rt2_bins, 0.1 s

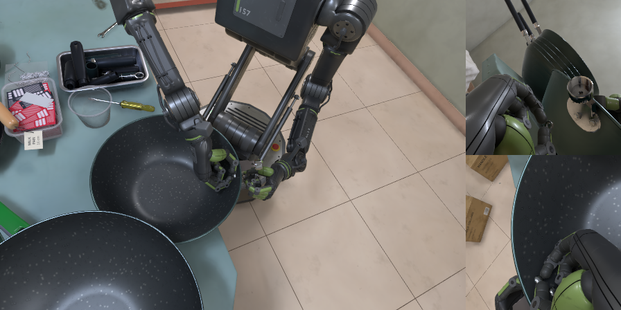R 475 161 80, -42 77 -48, 77 3 -63, 0, tips 18 35 106, 19 56 108, 6 44 68, -10 41 60, -21 40 55. L 444 177 31, 54 -83 15, -79 -56 -23, 0, tips 17 -36 107, 19 -55 108, 6 -44 66, -10 -41 59, -21 -40 53. Camera 849 244 750, -53 -15 -83, -48 86 16

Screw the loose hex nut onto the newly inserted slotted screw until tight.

0 128 128 128 128 128 128 254 128 128 128 128 128 128 128 128 128 128 128 128 128 128 128 130 129 132 119 121 127 255 128 128 128 128 128 128 128 128 128 128 128 128 128 128 128
